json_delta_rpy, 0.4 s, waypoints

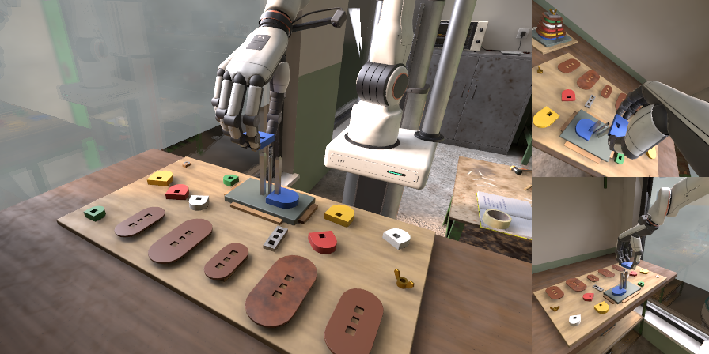R 548 -117 163, 0 1 -100, 100 -2 0, 51, tips 21 32 176, 29 104 178, 5 105 178, -18 99 173, -39 102 155. Base. Camera 1054 184 380, -77 -44 -47, -51 86 1

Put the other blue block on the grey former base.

{"arm": {"position": {"x": -1.7, "y": 1.2, "z": -64.2}, "rotation": {"roll": 0.0, "pitch": 0.0, "yaw": -0.5}, "grip": 0.27, "thumb": {"thumb_x": 0.5, "thumb_y": 14.9, "thumb_z": -2.9}, "index": {"index_x": -0.5, "index_y": -10.2, "index_z": -2.2}, "middle": {"middle_x": 0.2, "middle_y": -5.1, "middle_z": -1.2}, "ring": {"ring_x": 0.0, "ring_y": 0.7, "ring_z": 0.0}, "little": {"little_x": 0.1, "little_y": 0.4, "little_z": 0.0}}, "base": {"forward": 0.0, "left": -0.1, "turn_left": 0.0}}
